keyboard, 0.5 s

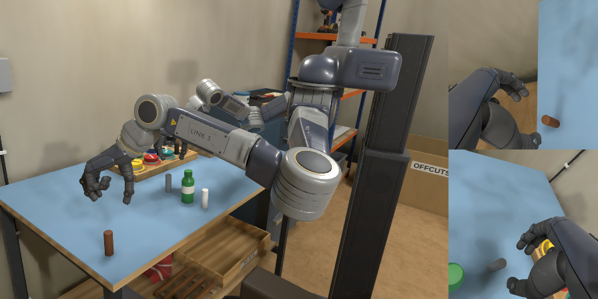R -144 374 966, 0 100 0, -99 0 -15, 42, tips 15 18 125, 24 75 125, 6 75 125, -10 40 66, -21 39 60. L -227 349 630, -1 100 0, 98 1 -18, 56, tips 15 -11 124, 24 -82 125, 7 -82 125, -10 -40 66, -21 -39 60. Base. Camera 501, 2 33 94, 100 -7 0

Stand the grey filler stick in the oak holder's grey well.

R> a4 f16 s3 x8 thumb 0 5 0 index 0 -3 0 middle 0 -3 0 ring 0 1 0
